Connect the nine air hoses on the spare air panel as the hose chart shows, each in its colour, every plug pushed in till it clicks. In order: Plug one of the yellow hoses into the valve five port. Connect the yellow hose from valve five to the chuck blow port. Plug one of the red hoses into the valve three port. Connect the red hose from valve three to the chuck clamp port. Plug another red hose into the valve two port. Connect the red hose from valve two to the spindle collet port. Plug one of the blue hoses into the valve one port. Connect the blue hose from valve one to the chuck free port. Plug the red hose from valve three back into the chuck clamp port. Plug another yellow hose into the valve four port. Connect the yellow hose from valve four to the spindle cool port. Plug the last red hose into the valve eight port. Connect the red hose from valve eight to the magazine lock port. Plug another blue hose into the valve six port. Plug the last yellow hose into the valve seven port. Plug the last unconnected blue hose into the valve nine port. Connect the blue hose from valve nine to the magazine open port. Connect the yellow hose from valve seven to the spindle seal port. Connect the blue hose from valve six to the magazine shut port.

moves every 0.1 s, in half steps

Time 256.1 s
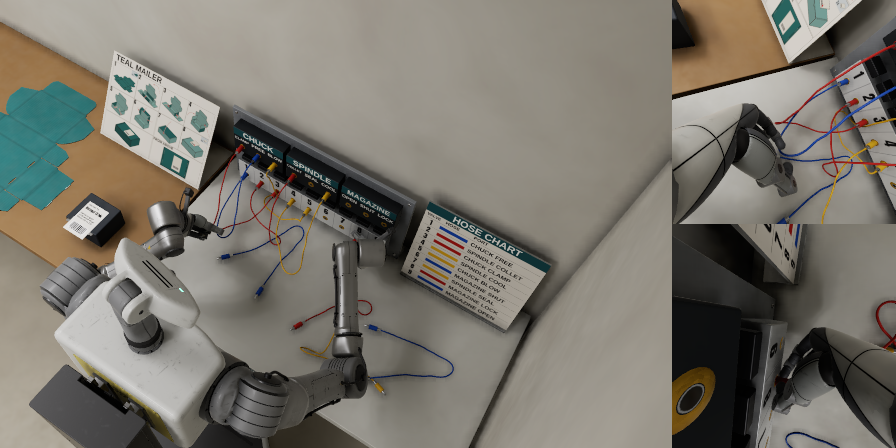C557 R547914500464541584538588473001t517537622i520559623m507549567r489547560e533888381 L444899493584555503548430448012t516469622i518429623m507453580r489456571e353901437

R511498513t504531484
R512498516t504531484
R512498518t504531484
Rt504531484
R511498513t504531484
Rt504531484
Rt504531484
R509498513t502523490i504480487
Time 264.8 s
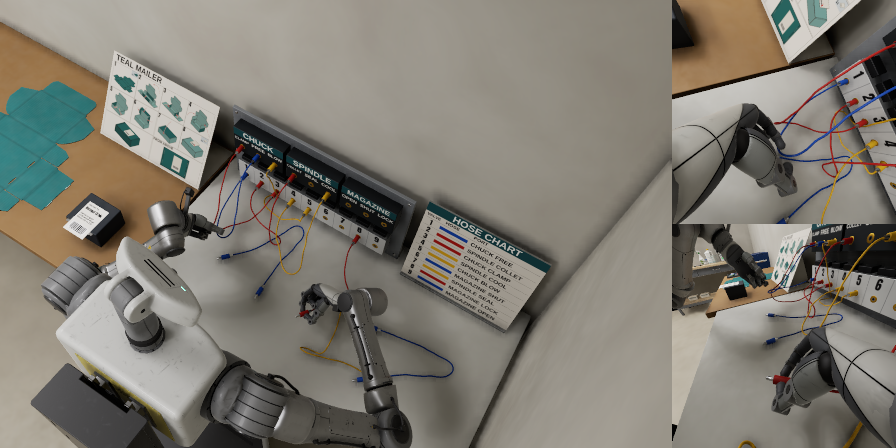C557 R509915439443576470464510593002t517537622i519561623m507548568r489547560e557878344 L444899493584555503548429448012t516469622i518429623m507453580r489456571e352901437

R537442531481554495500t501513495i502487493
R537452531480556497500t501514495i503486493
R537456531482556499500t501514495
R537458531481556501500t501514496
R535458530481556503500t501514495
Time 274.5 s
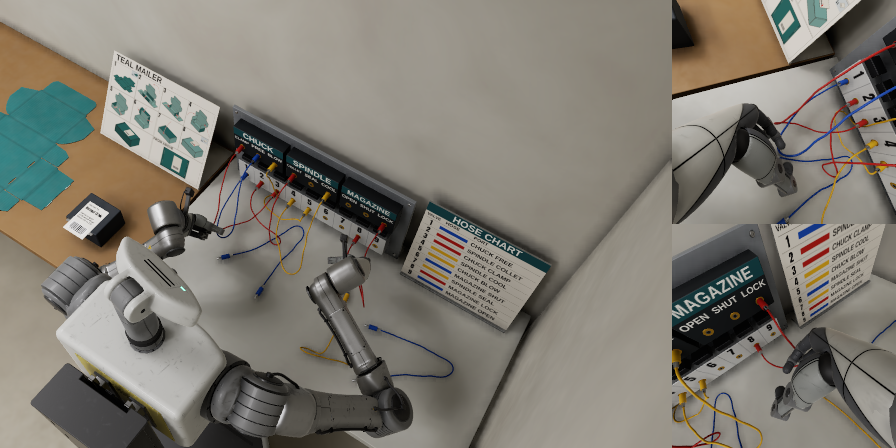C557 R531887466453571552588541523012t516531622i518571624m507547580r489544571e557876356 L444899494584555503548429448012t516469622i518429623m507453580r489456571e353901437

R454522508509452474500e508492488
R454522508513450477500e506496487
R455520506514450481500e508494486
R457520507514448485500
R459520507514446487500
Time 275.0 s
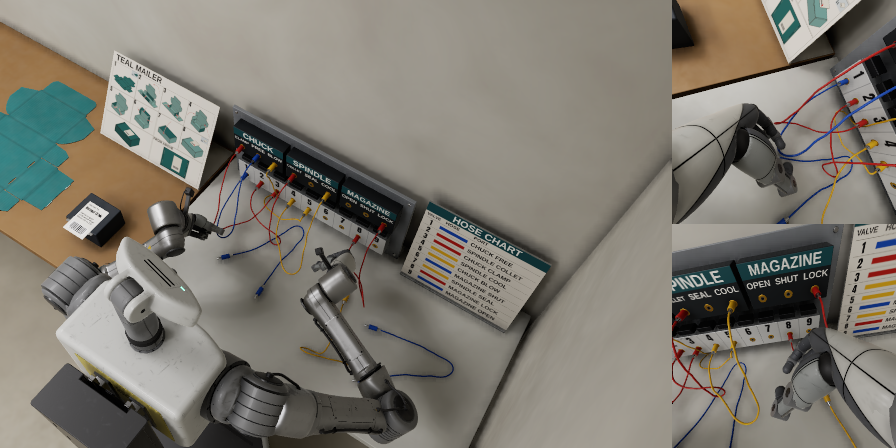C557 R519894468447576536573520565012t516531622i518571624m507547580r489544571e559874353 L444899494584555503548429448012t516469622i518429623m507453580r489456571e352901437

R459520507513446489500
R460518510512446493500
R460516510511444497500
R462516508511444499500
R464516509508444500500e530444535
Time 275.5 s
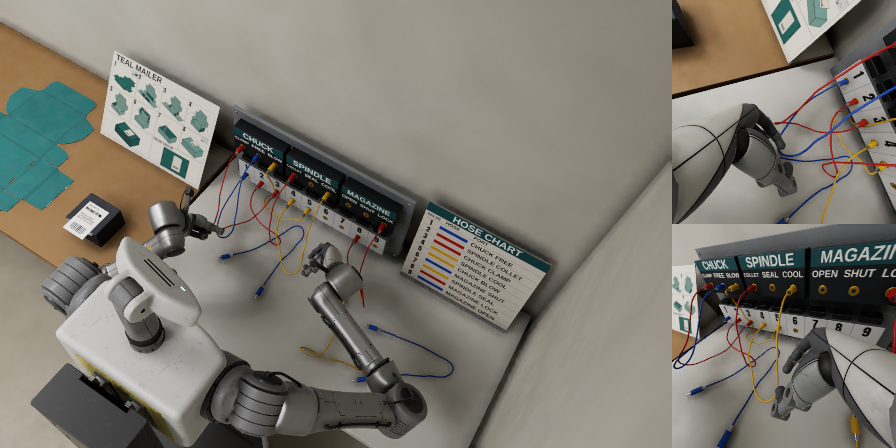C557 R508899470438577514533509594012t516531622i518571624m507547580r489544571e564867355 L444900494584555503548430448012t516469622i518429623m507453580r489456571e352901437

R464514511506444502500
R466514511504444501500
R466514511504444501500
R466512511504444501500
R464512511503444503500
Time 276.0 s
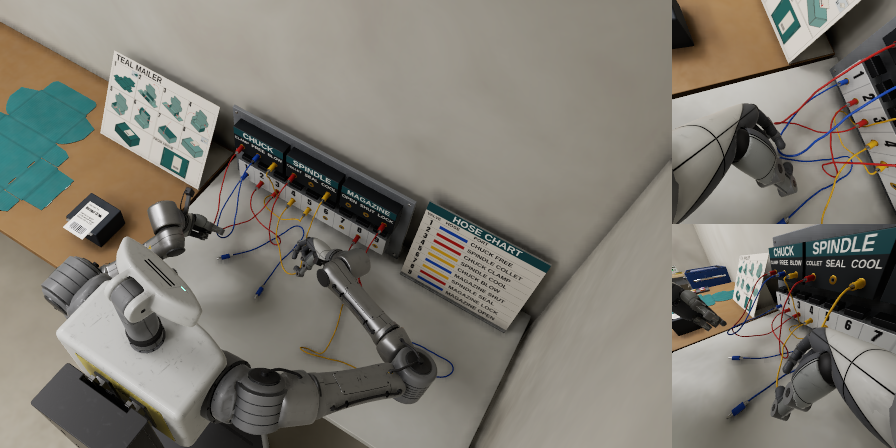C557 R499904471438577485482505598012t516531622i518571624m507547580r489544571e568852371 L444899494584555503548430448012t516469622i518429623m507453580r489456571e353901437

R461512512501444502500
R459510512501444502500
R459510512501444502500
R458512509501442502500
R458514509501442502500
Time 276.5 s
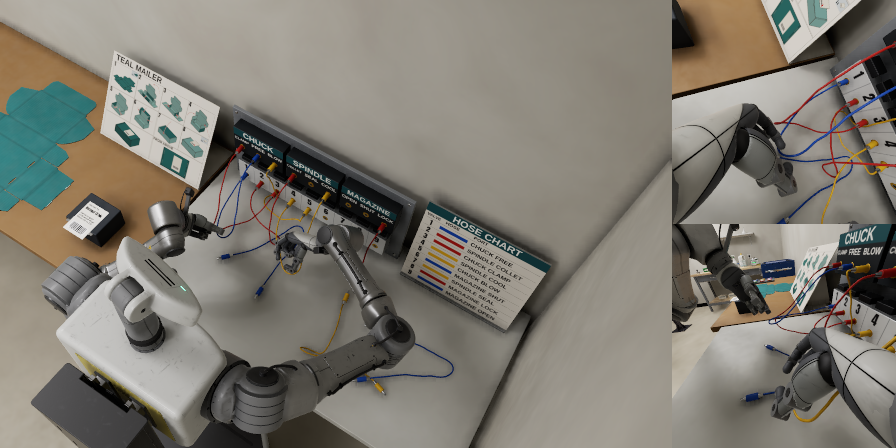C557 R489909473452577458436502577012t517531622i518571624m507547580r489544571e557854392 L444900494584555503548430448012t516469622i518429623m507453580r489456571e352901437

R457518507501444502500
R455528498501446502500
R455540490501450502500
R465546482500466500500
R479544480501484498500
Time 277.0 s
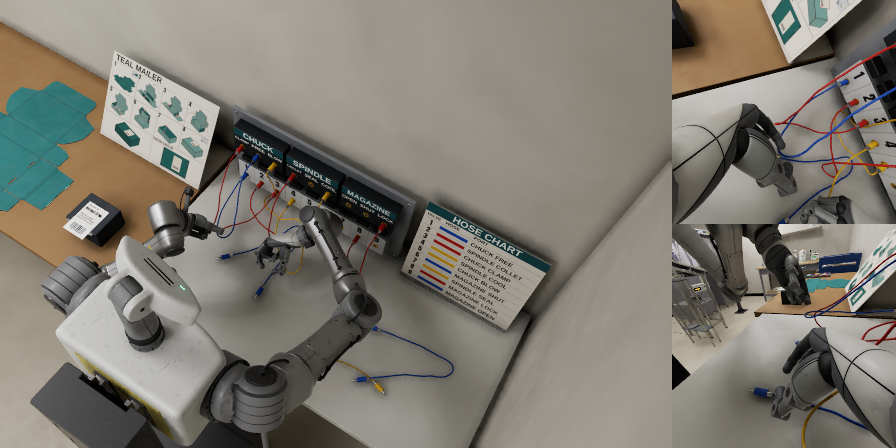C557 R480919471470576442411500546012t517531622i518571624m507547580r489544571e538858409 L444900494584555503548429448012t516469622i518429623m507453580r489456571e352901437

R492526483
hold
hold
R499498498500500500500
hold
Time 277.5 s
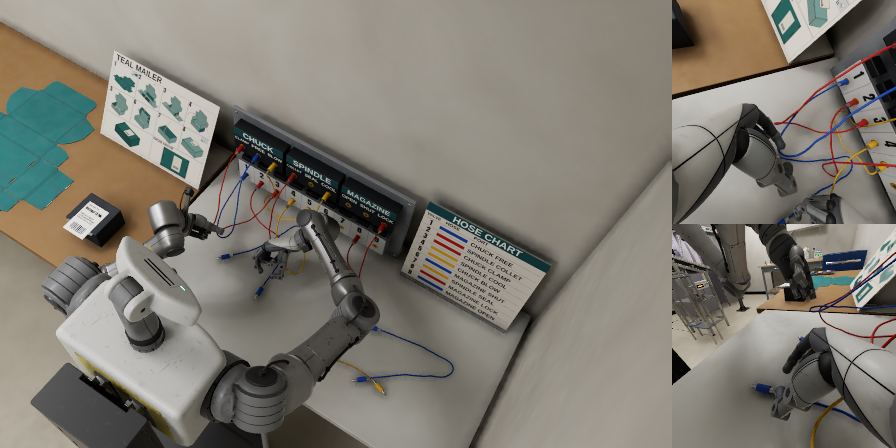C557 R479921470471576442411500545012t517531622i518571624m507547580r489544571e537860409 L444900494584555503548429448012t516469622i518429623m507453580r489456571e352901437

hold
R493510481e504504495
R484524467e507514483
R478536459e506524479
R480538461
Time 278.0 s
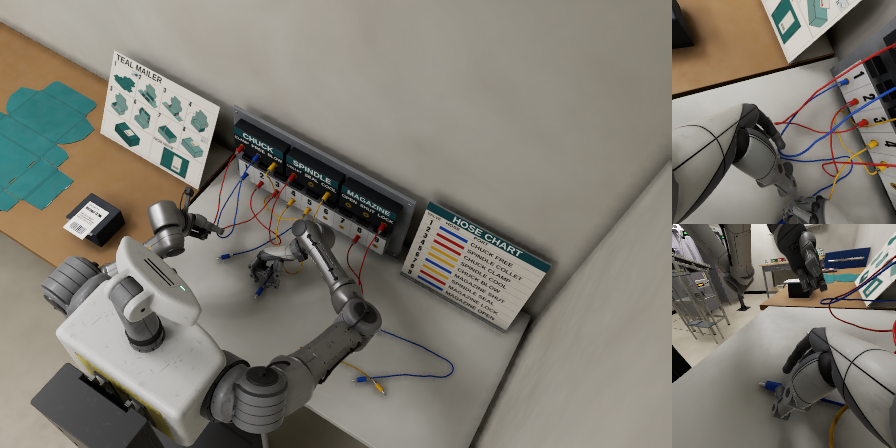C557 R476927464471576442411500545012t517531622i518571624m507547580r489544571e539862405 L444900494584555503548429448012t516469622i518429623m507453580r489456571e352901437

R485534471
R493526481502500501500
R496516491
hold
Rt500500501
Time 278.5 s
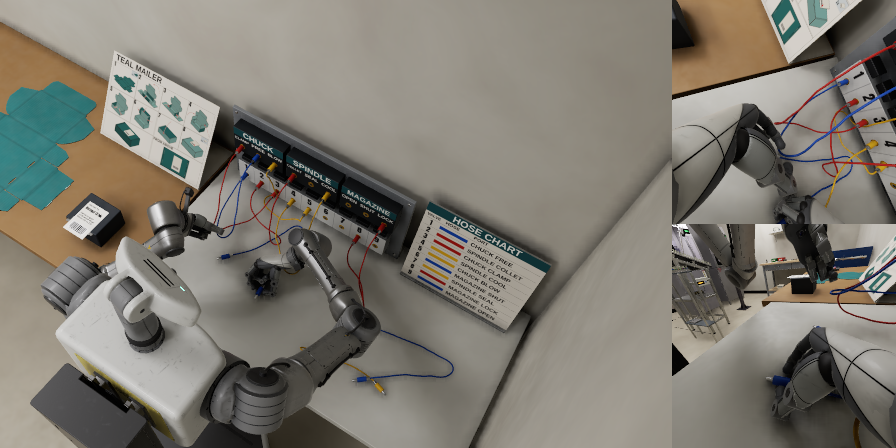C557 R474931461471577443411500545012t517531621i518570623m507547580r489544571e539866403 L444899494584555503548429448012t516469622i518429623m507453580r489456571e352901437

Rt500502500i501497499
Rt500506499i501493498m500500497r500500497
Rt501512497i502488495
Rt501513497i502488495m500500496r500500497
Rt501511497i502490496m500500497r500500497
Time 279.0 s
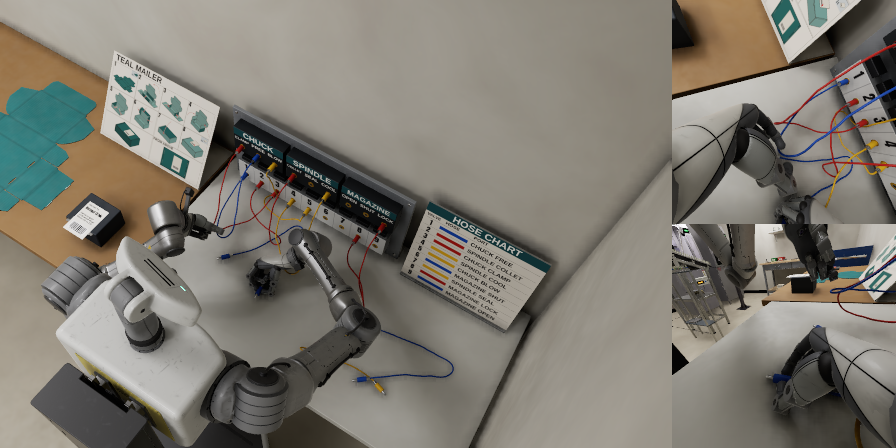C557 R474931461471577443411500545001t518538620i519562621m507547576r489544568e539866403 L444900494584555503548429448012t516469622i518429623m507453580r489456571e353901437

R499500496t500510498m500500497r500500497
Rt500510498i501491497m500500497r500500497
Rt500511497i501490496m500500497r500501497
Rt501511497m500500497r500501497
R501498496t501511497i502489496m500500497r500501497
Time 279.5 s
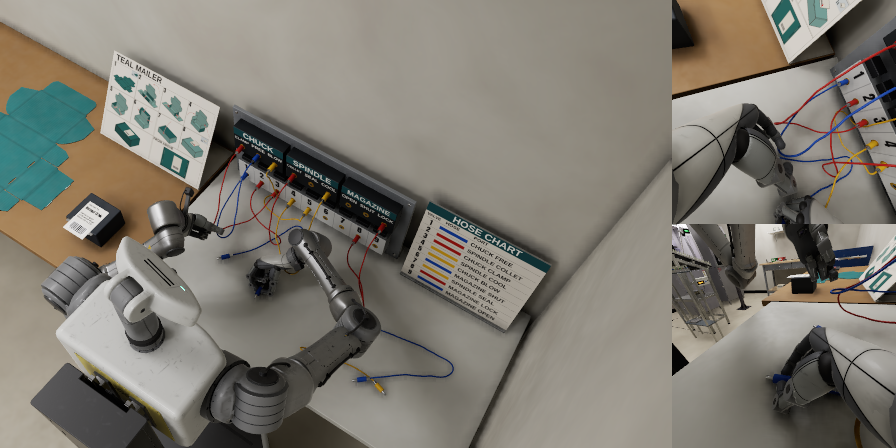C557 R474931461471577443411500545000t518538621i519562622m507547571r489545563e539866403 L444900494584555503548429448012t516469622i518429623m507453580r489456571e352901437

R503476497499506498500t501511497m500500497
R507448498497512495500t501511496i502489495m500501498r500501498
R513422497496522493500t500507498i501493497m500501498
R518412497494532492500t500509497i501492496m500501499r500501499e564450470
R522418494491544489500t501510496i502490495e566448462
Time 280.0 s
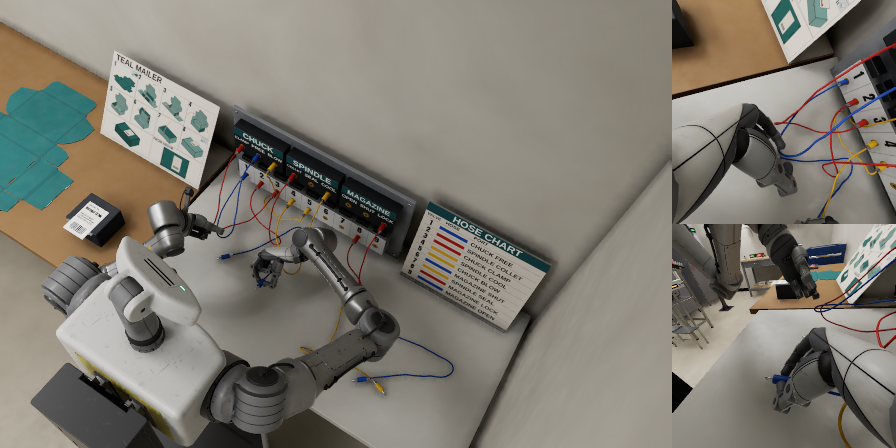C557 R477915461465577446421507561001t518538621i519562623m507548568r489546560e549859398 L444899494584555503548429448012t516469622i518429623m507453580r489456571e352901437

R525436492487552488500t501512495i502489494e562452455
R525456492487554488500t501512496
R524470490484556489500t501513496i502488494
R524480490484556491500t501513496
R524484490484556491500t501513495
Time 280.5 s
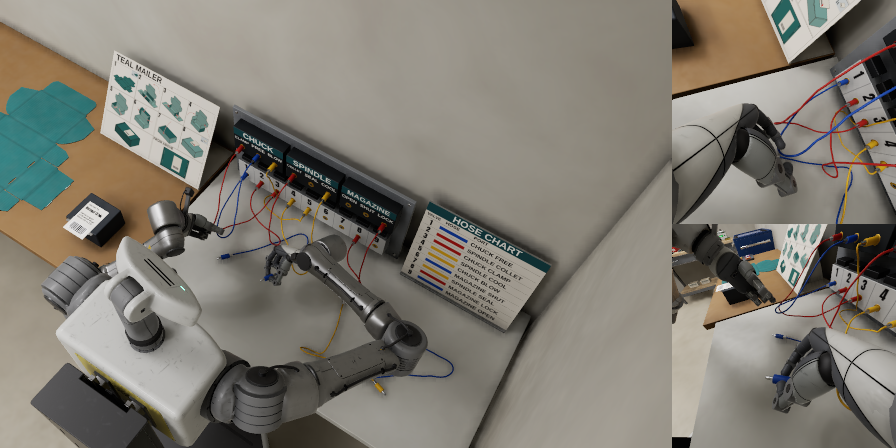C557 R483906460449575457461524589000t518539622i519562622m507548568r489546560e563848385 L444900494584555503548429448012t516469622i518429623m507453580r489456571e352901437

R524486490481556493500t501513495
R524486490480556497500t501513495
R524488490480556499500t501513496
R524490490482556499500t501513496
R525490492481554501500t501513495
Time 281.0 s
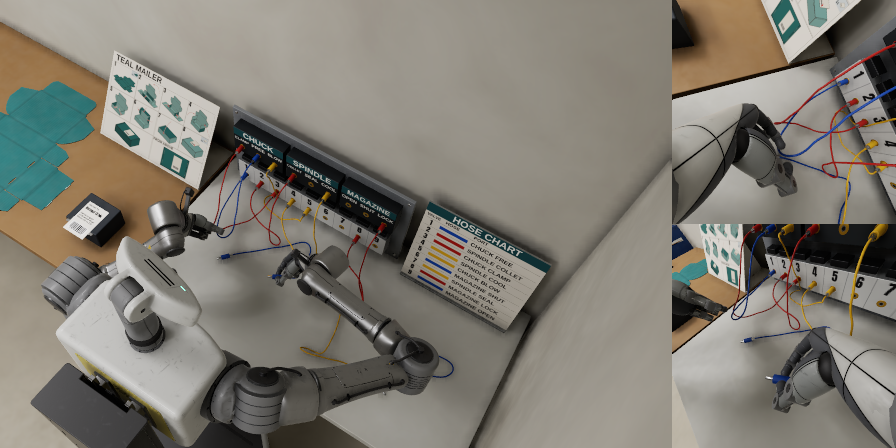C557 R488903458434570474509541591000t518539622i519562623m507548568r489546560e569847374 L444899494584555503548429448012t516469622i518429623m507453580r489456571e352901437

R527492493481554503500t501512495
R526494495480556505500t501512495
R526496495479556507500t501512495
R526500497481554509500t501512496
R528502497480554511500t501512496
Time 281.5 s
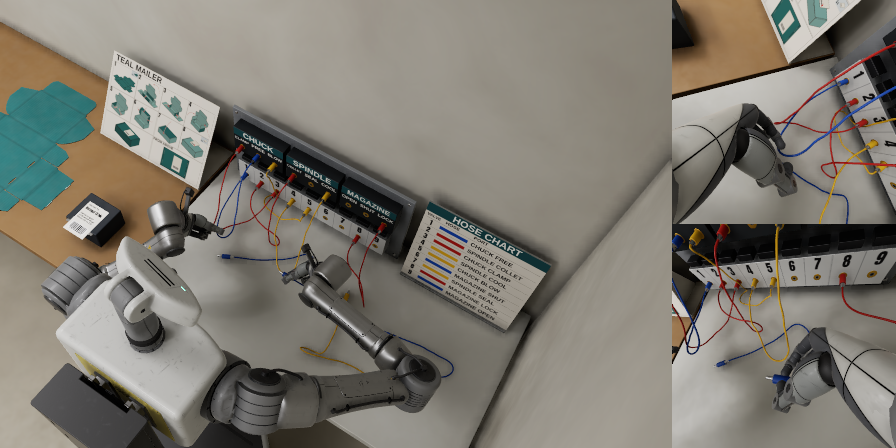C557 R495902459423563499546558568000t518539622i519562623m507548568r489546560e570851366 L444899494584555503548429448012t516469622i518429623m507453580r489456571e352901437

R527502499482554514500t501512496
R529504500484554514500t501512495
R531506502485554517500t501512495e496520476
R531508502486554519500t501512495
R531508502488554520500t501512496
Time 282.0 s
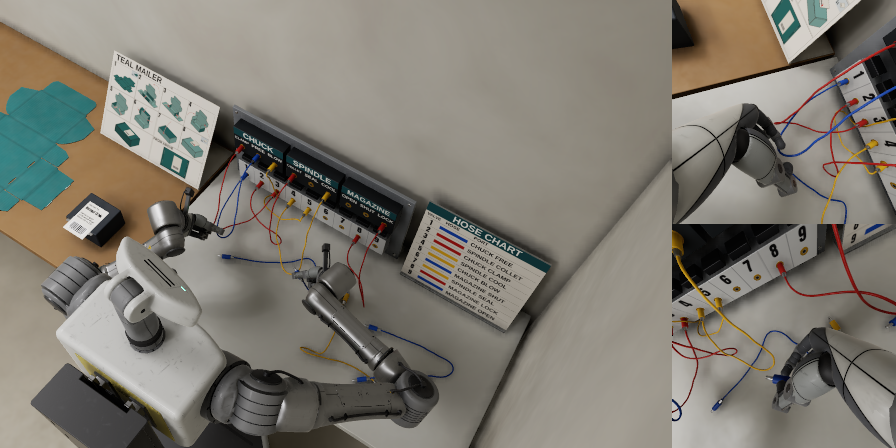C557 R504903461420553530560574531000t518539622i519562623m507548568r489546560e569857359 L444899494584555503548429448012t516469622i518429623m507453580r489456571e352901437

R529510502490554520500t501512496
R528510504492554521500t501512496i503487494
R528510506494554521500t501512495
R522512517497554520500t501512495e464562482
R519514530499554518500t501512495i501487493e435592495
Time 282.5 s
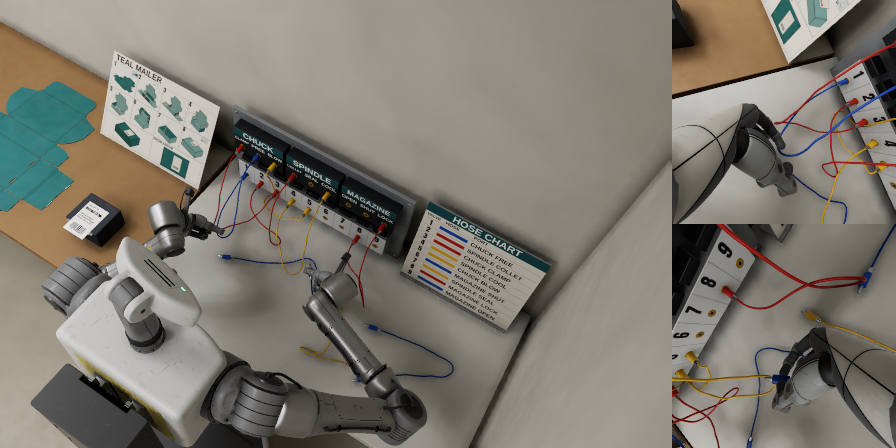C557 R512905465435541563552585498000t518539622i521562623m507548568r489546560e563868351 L444899493584555503548430448012t516469622i518429623m507453580r489456571e352901437

R510518555502548515500t501512495e405614521
R504520576502544509500t501512495e382614551
R496522588501536502500t501512495e372596573
R492520589500530500500t501513495e372574581
R493518585501526498500t501513495e380554581
